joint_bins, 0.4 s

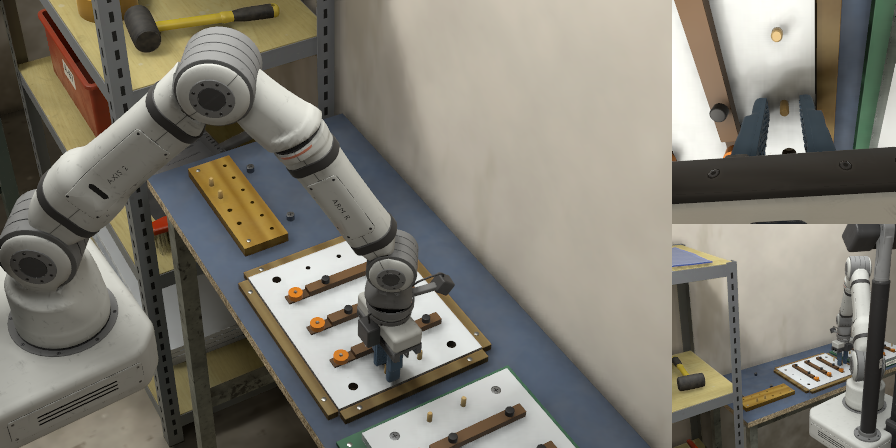R joints 39 37 112 0 32 -34, 447 -309 31, 0 0 -100, -8 -100 0, 26. Torso joints 544. Base. Camera -238 -1203 1344, 41 62 -67, 84 -55 0

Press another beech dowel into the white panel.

123 112 134 128 138 133 61 128 128 128 128
